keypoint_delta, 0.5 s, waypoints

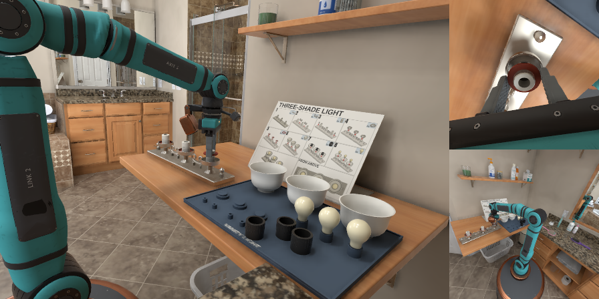R -36 258 920, 0 100 0, -15 0 -99, 51. Base. Camera 1156, 1 26 97, 100 -5 0

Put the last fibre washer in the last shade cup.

R500516500499500490502500510
